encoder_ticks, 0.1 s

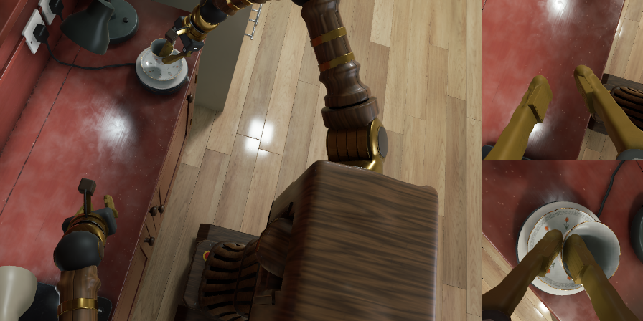R joints 135 42 -15 90 41 -27 60, 510 -480 127, 50 28 -82, 62 -78 11, 3. L joints 108 24 67 96 107 38 7, 519 -19 208, 20 -53 -82, -86 -49 11, 26. Torso joints 477. Camera 318 124 1037, -8 -37 -93, -96 -22 17
3589,2531,1876,3076,2511,1740,2729,3,3273,2318,2808,3135,3267,2486,2123,26,477

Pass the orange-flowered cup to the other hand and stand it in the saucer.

3584,2534,1879,3074,2511,1741,2726,0,3273,2318,2808,3135,3267,2485,2123,26,477
